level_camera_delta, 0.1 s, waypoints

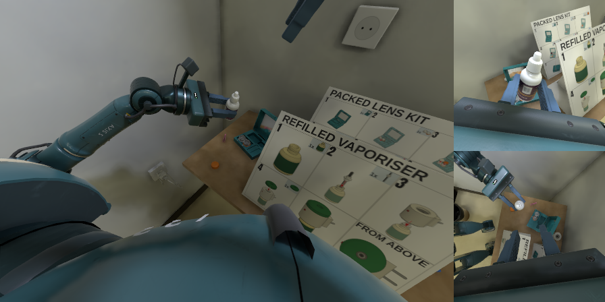R 114 58 340, -33 88 33, 30 -23 93, 38. L 8 249 380, 86 37 35, 24 31 -92, 35. Base. Head 17 49. Camera 505, 0 75 66, 100 0 0

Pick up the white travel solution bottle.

R501500500500500500500 L544408490513484505465 B500500500 E496499
